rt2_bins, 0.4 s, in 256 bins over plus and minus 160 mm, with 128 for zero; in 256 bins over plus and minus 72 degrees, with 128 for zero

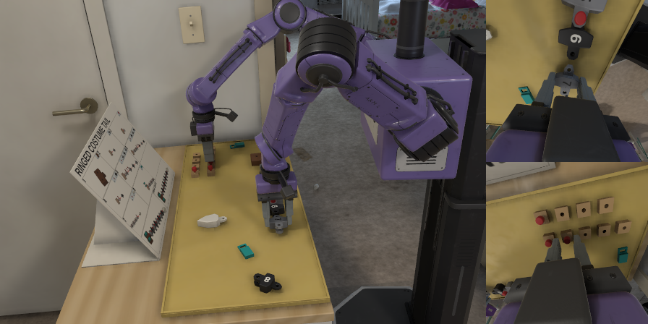R 591 -175 840, 0 0 -100, 13 -99 0, 27. L 370 152 825, 0 0 -100, -99 -14 0, 45. Base. Camera 328 1081 1500, 11 -87 -48, -99 -8 -8

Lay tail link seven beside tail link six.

0 128 128 121 128 128 128 181 130 118 125 128 128 128 169 128 128 128
